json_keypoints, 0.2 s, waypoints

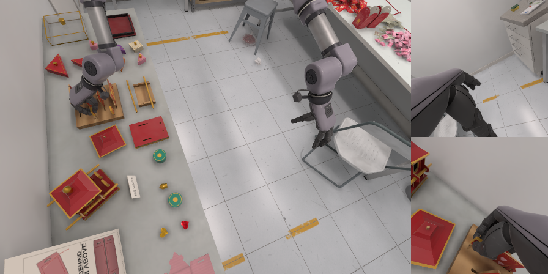R 48 -619 893, 0 0 -100, -25 -97 0, 3, tips 15 38 124, 21 55 125, 5 56 125, -11 40 63, -27 38 57. L 608 -16 1001, 0 0 -100, -100 0 0, 96, tips 15 12 123, 26 -105 124, 5 -106 125, -16 -106 122, -40 -102 103. Base. Camera 609 -538 1570, -29 32 -90, 58 81 10
{"right": {"points": [47.9, -618.7, 1012.7, 50.4, -607.8, 892.6, 44.7, -629.9, 892.7], "thumb": [15.1, 37.7, 123.6], "index": [21.1, 55.2, 125.0], "middle": [5.0, 55.8, 124.6], "ring": [-11.4, 40.3, 62.9], "little": [-27.1, 37.6, 56.6]}, "left": {"points": [608.3, -15.8, 1121.0, 550.1, -15.9, 1001.1, 666.1, -15.9, 1000.9], "thumb": [15.0, 12.0, 123.1], "index": [25.9, -105.4, 124.4], "middle": [5.0, -106.2, 125.3], "ring": [-16.1, -106.3, 121.7], "little": [-39.7, -102.0, 103.2]}, "base": [0.0, 0.0, 0.000]}

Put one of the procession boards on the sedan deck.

{"right": {"points": [84.2, -579.4, 1018.7, 85.6, -570.3, 898.6, 80.6, -589.7, 898.7], "thumb": [16.2, 47.0, 120.4], "index": [20.2, 49.3, 122.7], "middle": [5.0, 51.9, 122.5], "ring": [-11.4, 40.3, 60.5], "little": [-27.1, 37.6, 54.6]}, "left": {"points": [609.1, -14.6, 1121.5, 551.1, -14.5, 1001.5, 667.1, -14.5, 1001.5]}}
